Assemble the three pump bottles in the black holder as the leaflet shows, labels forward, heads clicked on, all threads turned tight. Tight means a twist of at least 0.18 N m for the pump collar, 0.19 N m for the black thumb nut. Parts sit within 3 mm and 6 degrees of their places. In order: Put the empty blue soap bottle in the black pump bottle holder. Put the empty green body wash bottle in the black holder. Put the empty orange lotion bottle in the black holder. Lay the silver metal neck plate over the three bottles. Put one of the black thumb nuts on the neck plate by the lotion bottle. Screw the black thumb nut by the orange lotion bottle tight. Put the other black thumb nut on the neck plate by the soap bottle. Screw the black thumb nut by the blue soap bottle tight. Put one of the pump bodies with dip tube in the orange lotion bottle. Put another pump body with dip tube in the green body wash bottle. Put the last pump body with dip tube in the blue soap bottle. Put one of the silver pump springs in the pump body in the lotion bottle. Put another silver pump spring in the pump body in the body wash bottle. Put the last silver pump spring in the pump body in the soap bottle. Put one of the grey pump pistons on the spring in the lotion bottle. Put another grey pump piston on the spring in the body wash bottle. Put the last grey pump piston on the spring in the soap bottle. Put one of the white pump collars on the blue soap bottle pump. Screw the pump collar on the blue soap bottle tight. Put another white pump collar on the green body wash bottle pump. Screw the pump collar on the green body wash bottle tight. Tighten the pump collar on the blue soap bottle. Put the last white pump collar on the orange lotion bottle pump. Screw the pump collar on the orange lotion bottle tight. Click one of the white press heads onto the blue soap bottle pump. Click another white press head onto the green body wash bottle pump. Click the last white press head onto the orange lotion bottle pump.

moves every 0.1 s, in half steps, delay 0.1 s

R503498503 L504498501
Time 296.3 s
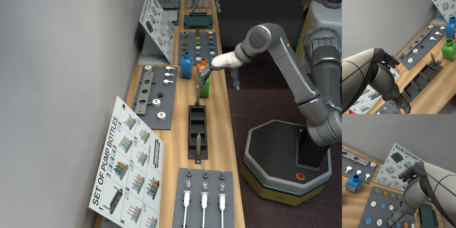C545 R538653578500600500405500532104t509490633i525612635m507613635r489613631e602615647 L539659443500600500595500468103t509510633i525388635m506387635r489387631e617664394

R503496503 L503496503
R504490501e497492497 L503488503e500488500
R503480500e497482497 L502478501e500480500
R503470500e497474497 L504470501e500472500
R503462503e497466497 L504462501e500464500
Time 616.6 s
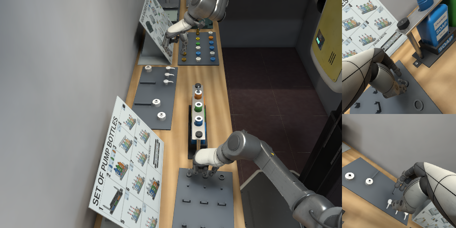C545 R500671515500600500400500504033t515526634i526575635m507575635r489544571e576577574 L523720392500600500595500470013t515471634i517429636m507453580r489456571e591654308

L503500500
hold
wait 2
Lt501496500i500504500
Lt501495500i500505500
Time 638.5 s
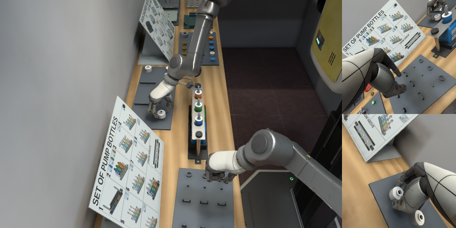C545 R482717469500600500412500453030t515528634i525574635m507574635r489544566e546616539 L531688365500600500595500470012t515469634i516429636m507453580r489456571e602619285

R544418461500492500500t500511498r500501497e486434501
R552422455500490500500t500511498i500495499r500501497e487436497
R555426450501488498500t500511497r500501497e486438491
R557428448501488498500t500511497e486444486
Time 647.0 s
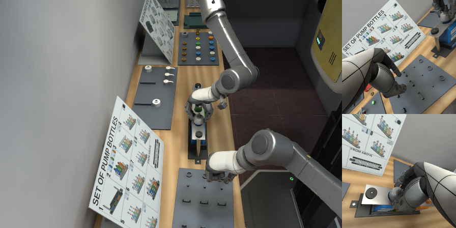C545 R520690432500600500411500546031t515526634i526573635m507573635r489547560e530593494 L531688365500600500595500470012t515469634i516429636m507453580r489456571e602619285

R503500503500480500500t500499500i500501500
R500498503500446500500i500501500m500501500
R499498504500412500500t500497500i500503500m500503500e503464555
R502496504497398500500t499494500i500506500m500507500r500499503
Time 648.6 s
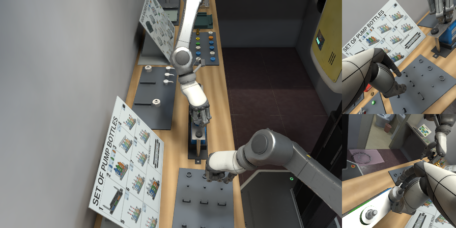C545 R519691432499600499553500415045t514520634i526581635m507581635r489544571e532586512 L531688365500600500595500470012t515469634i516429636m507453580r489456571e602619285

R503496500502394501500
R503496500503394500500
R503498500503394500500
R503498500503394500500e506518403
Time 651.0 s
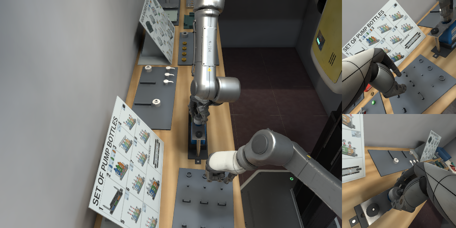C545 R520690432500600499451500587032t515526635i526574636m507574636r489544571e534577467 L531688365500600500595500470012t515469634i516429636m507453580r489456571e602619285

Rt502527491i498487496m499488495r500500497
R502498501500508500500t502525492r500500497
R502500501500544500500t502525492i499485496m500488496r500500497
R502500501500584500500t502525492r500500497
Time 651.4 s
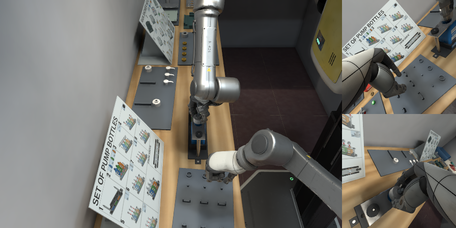C545 R520690432500600500457500590029t515529633i525575635m506574634r489544567e534579467 L531688365500600500595500470012t515469634i516429636m507453580r489456571e602619285

R502500501500604500500t502525492r500500497
R502500501500608500500t502526492r500501497
R503500503498608499500t502526492r500501497
R503500503498606499500t501526492r500501497
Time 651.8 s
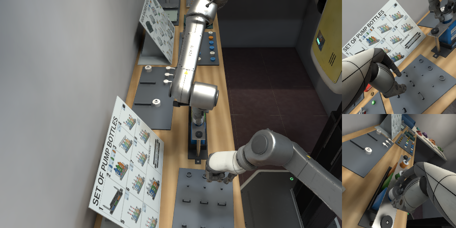C545 R520691432500600500532500595028t515529634i527574635m507573634r489544563e532591472 L531688365500600500595500470012t515469634i516429636m507453580r489456571e602620285

R503500503500606500500t501526491r500501498
R503500503499608502500t501526491
R502500504497608500500t501526491r500502499
R500500506497608500500t501526491
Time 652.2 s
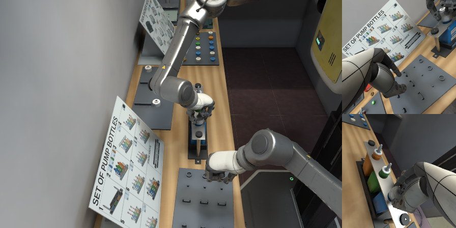C545 R520691432499600500591500541028t515529634i527574635m507573634r489545561e531600485 L531688365500600500595500470012t515469634i516429636m507453580r489456571e602619285

R502500504498606499500t501526492
R503500503498606499500t501526492
R502500504497608500500t501526491
R502500504497608500500t501526491e516498605
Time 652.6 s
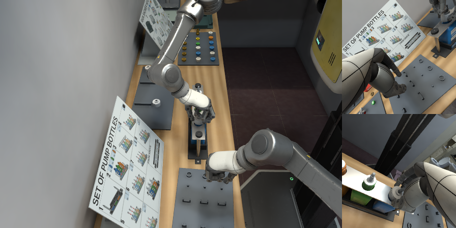C545 R519691432500600501593501463028t515529634i527574635m507573634r489547560e532603506 L531688365500600500595500470012t515469634i516429636m507453580r489456571e602619285

R505500504497608500500t501526491
R505500504497608500500t501526492m500489497
R505500504496608502500t501526492
R504500501497608503500t501526491
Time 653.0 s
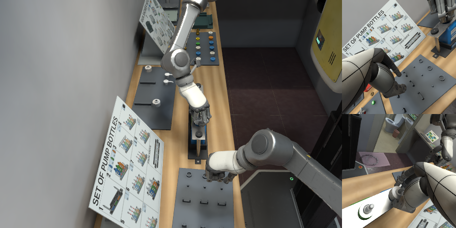C545 R519691432500600501546501411028t515529634i527574635m507573634r489547560e535599521 L531688365500600500595500470012t515469634i516429636m507453580r489456571e602619285

R506502500499608502500t501526491
R508500496497606500500t501526491
R507498498497606500500t501526491e486390378
R503498500499608502500t501527491e492448407
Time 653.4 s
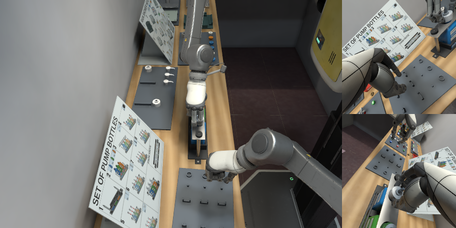C545 R520691432501600500468500405028t515528634i527573635m507573635r489547560e533577514 L531688366500600500595500470012t515469634i516429636m507453580r489456571e602619285

R502500504502608504500t502529491i498489497m499492497e493504444
R503500505503608503500t502529491e490550481
R503500505503608503500t502529491e490586497
R505502507504600501500t501528491m500490496e492584485
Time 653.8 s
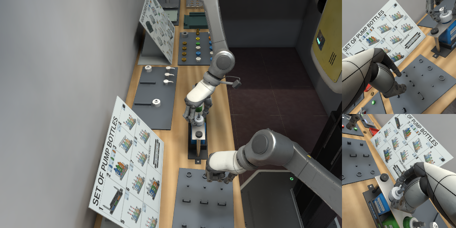C545 R519691432501600498409500459028t515528634i527572635m507573635r489547560e532575502 L531688365500600500595500470012t515469634i516429636m507453580r489456571e602619285

R508500506504564501500t501527491m500488496e496552481
R507500504503524503500t501526491m500487495e498522487
Rt501526491e500510494
Rt501526491
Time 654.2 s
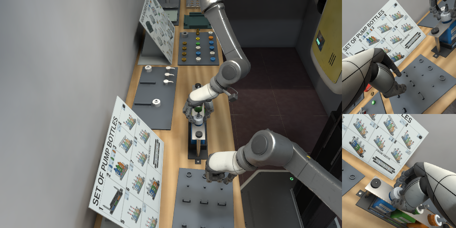C545 R520691432500600499400501505028t515529634i527572635m507575635r489547560e531587501 L531688365500600500595500470012t515469634i516429636m507453580r489456571e602619285

Rt501526491
Rt500519495i497492498m500490497
Rt500507498i499497499m500496499
Rt500499500i500501500m500501500
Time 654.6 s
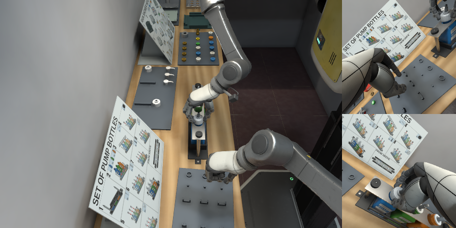C545 R520691432500600499400500505028t515529634i527572635m507575635r489547560e530587501 L531688365500600500595500470012t515469634i516429636m507453580r489456571e602619285

hold
Ri500501500m500501500
Rt500499500i500501500
Rt500498500i500503500m500503500
Rt499492500i499507500m500507500r500499503
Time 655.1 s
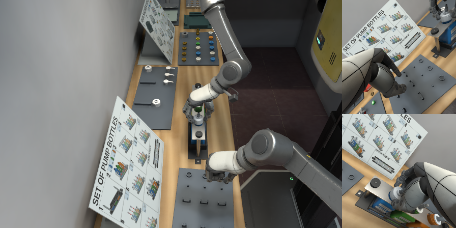C545 R520691432500600500400500506034t515526634i528575635m507577635r489547560e530587501 L531688365500600500595500470012t515469634i516429636m507453580r489456571e602619285

Ri499509500r500497506
Rt499495500i499505500m500503500r500497507
Rm500499500r500498507
Rr500499505
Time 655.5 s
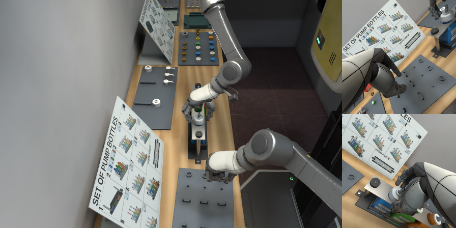C545 R520691433500600500400500506047t514520634i526583635m507583635r489544567e530587501 L531688365500600500595500470012t515469634i516429636m507453580r489456571e602619285

hold
R502498501i499499500
Rr500500501
R502496501t500498500i499502500m500503500
R500482503
R498466509500504500500t500498500
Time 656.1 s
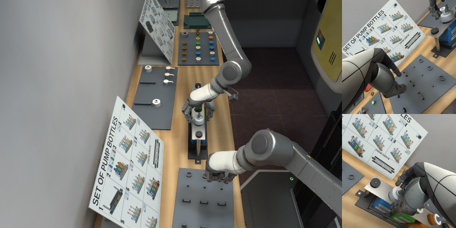C545 R520691432500600500400500505048t513519634i525583635m507583635r489543571e531586501 L531688365500600500595500470012t515469634i516429636m507453580r489456571e602619285

R485454527500514500500
R468452547500522500500t500499500e507456535
R458470562500528500500e508468533
R453496568500534500500e507494532
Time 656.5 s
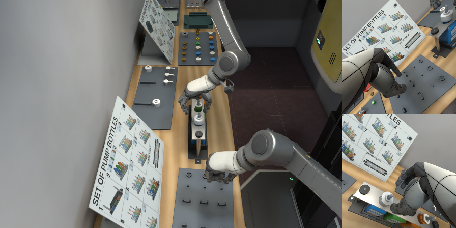C545 R516683438500600499401500515050t513518634i525584635m507585635r489543571e531580506 L531688365500600500595500470012t515469634i516429636m507453580r489456571e602619285

R449516570502536501500e504512529
R449526570502534501500e504522527
R451530571500534500500e504522527
R451534571500534500500e503526521
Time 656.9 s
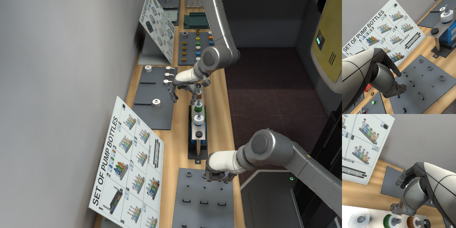C545 R504685452500600500408500540051t513517634i525584635m507585635r489543571e533581513 L531688365500600500595500470012t515469634i516429636m507453580r489456571e602619285

R451538571502534501500
R451540571502534501500
R451540571502534501500
R451542571500536503500e502540507
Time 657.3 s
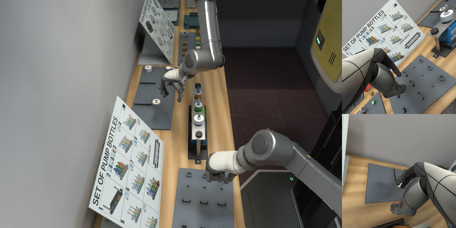C545 R492695470501600500424501565051t513517634i525584635m507585635r489543571e534589519 L531688365500600500595500470012t515469634i516429636m507453580r489456571e602619285

R452546569500534503500e502542501
R453550568502532501500e501548496
R455556562500530500500e502552491
R461558556500528503500e503558487
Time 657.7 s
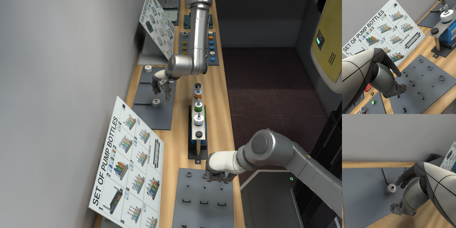C545 R481706485501600500443500582051t513517634i525584635m507585635r489543571e534599519 L531688365500600500595500470012t515469634i516429636m507453580r489456571e602619285

R474548541500520503500e501550483
R488534521502510501500
R496516507502504501500
R502504501
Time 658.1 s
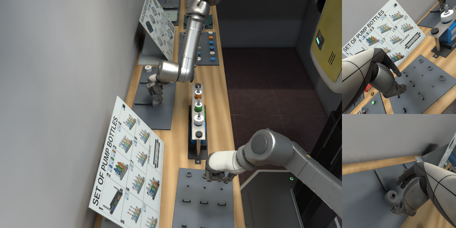C545 R475715492501600500454500589051t513517634i525584635m507585635r489543571e535606517 L531688365500600500595500470012t515469634i516429636m507453580r489456571e602619285

hold
hold
R503512505
R503526505
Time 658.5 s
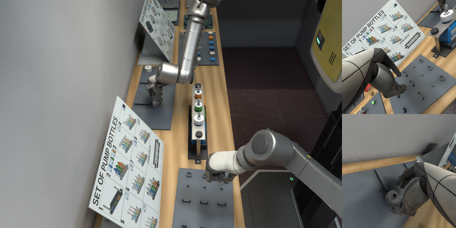C545 R475716492500600500454500589051t513517634i525584635m507585635r489543571e535606517 L531688365500600500595500470012t515469634i516429636m507453580r489456571e602619285

R502530504
R502526501
R504516501
hold
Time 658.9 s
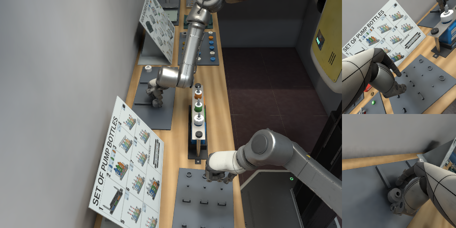C545 R475722492501600500454500589051t513517634i525584635m507585635r489543571e536612515 L531688365500600500595500470012t515469634i516429636m507453580r489456571e602619285

hold
hold
Rt501503500i500497500m500496500
Rt501507500i500494500m500493500
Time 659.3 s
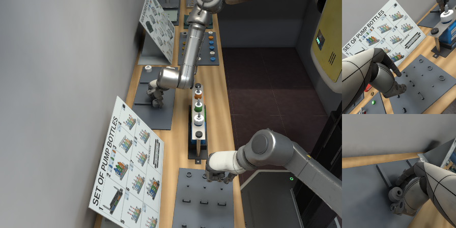C545 R475723492500600500454500589051t513517634i525584635m507585635r489543571e536612515 L531688365500600500595500470012t515469634i516429636m507453580r489456571e602619285

Rt502510501i500491501m500490500
Rt500503501i500497501m500499500
Rt500504499i500498500m500498499r500500499
Rt500501500i500498500m500498500r500501500
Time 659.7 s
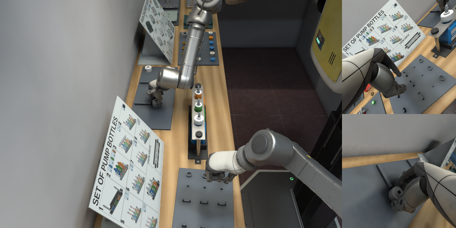C545 R475723492500600500454500589037t514525634i525577636m507578635r489543571e536612515 L531688365500600500595500470012t515469634i516429636m507453580r489456571e602619285

Rt501504500i500495500m500495500r500501500
Rr500500501
Rt500503499i500499499m500500499
R502500501t500508498i500497499m500499499r500500498
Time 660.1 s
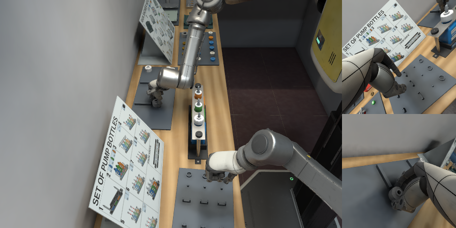C545 R475722492500600500454500589032t514526635i525574636m507574635r489544571e536612515 L531688365500600500595500470012t515469634i516429636m507453580r489456571e602619285

Rt501512496i499495498m500496498r500500497
Rt501511498i499493499r500500497
R503490503t501511498i499492499m500494499r500500497
R504474501t500511498i499492498m500495499r500500497
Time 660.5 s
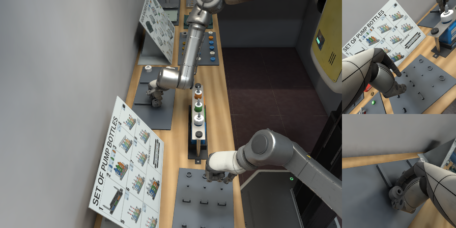C545 R475722492500600500454500589030t515528634i525575636m507573634r489544568e536612516 L531688365500600500595500470012t515469634i516429636m507453580r489456571e602619285

R511454493499494502500t501512497r500500497e494460510
R524434481500488500500t501512497r500500497
R540424471500482500500t501512497r500501497
R551426462500476500500t500512498r500501497
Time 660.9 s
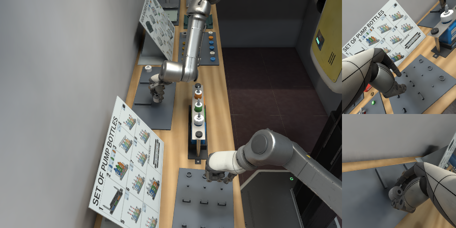C545 R480709488499600500447499585029t515528634i525574635m507573635r489544564e535600520 L531688365500600500595500470012t515469634i516429636m507453580r489456571e602619285

R556430456500474497500t500512498r500501497
R559434453500474497500t500512498e506464524
R560436451498472499500t500512497r500501498
R560440451498470499500t500512497
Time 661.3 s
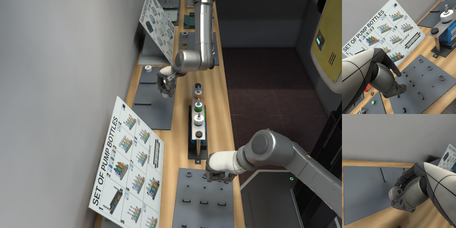C545 R492695478499600500431499572030t515528634i525574635m507573635r489545561e536591526 L531688365500600500595500470012t515469634i516429636m507453580r489456571e602619284

R562442448501470498500t500512497r500502499
R565444448501470498500t500512497
R566448446500468497500t500512497e499464489
R566450446500468497500t500512497e497462482
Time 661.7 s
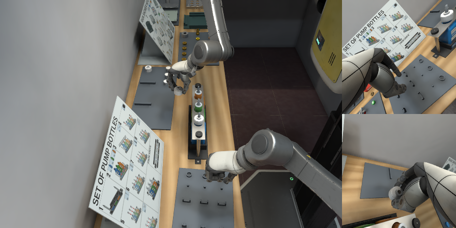C545 R505682466499600500416499554029t515528634i525574635m507573635r489547560e536582525 L531688365500600500595500470012t515469634i516429636m507453580r489456571e602619284

R568458445501468498500t500512497e494470479
R569466443500468500500t500512497e492478475
R557484454498472499500t500512497
R537506471500482497500t500512497
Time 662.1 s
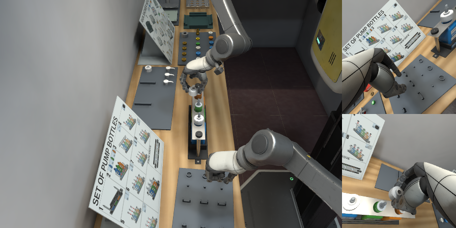C545 R518675455499600500406499535029t515528634i525574635m507573635r489547560e535578521 L531688365500600500595500470012t515469634i516429636m507453580r489456571e602619285

R519514487500468497500t500512497
R508508496498432499500t500512497e517490545
R503502503498406499500t500512497e529476571
R502498504498398499500t500512497
